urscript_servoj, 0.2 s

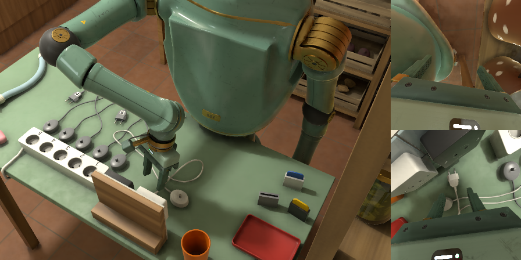R joints 100 13 -113 112 -136 91 -81, 404 -34 902, 23 -9 -97, -37 -93 0, 52. L joints -17 5 -12 35 0 -12 0, -14 253 419, 0 0 -100, 32 95 0, 110. Torso joints 332. Camera 909 382 1802, -58 -33 -74, -49 87 0
servoj([1.7371, 0.2223, -1.9707, 1.9582, -2.3717, 1.5832, -1.4190]) # right
rq_move(135) # right
servoj([-0.2980, 0.0810, -0.2026, 0.6163, 0.0004, -0.2165, -0.0015]) # left
rq_move(0) # left
set_torso([0.332])

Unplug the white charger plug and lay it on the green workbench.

servoj([1.8101, 0.2347, -1.9268, 2.0237, -2.3115, 1.6337, -1.4223]) # right
servoj([-0.2981, 0.0802, -0.2010, 0.6171, 0.0008, -0.2197, -0.0003]) # left
